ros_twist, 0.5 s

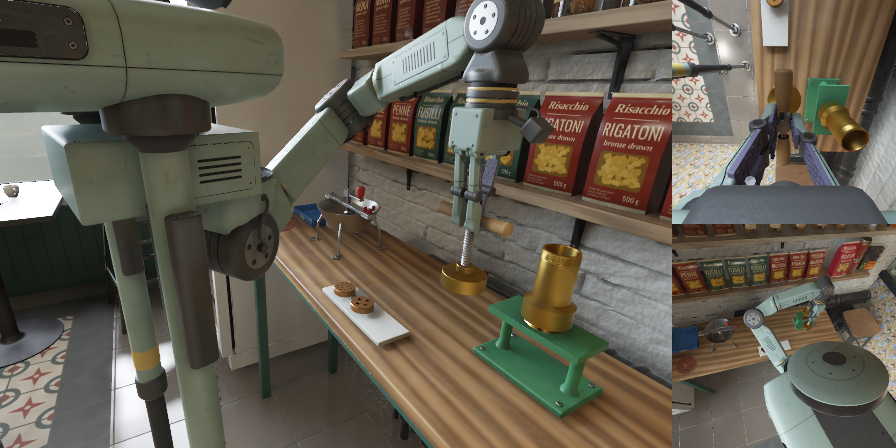R 473 -262 285, -1 0 -100, 98 -21 -1, 16. Base. Camera -16 -515 451, 63 70 -34, 75 -66 2

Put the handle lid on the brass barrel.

twist: {linear: {x: 0.137, y: -0.106, z: 0.122}, angular: {x: -0.01, y: -0.01, z: 0.66}}
gripper: {position: 0.008}
cmd_vel: {linear: {x: 0.000, y: 0.000}, angular: {z: 0.000}}
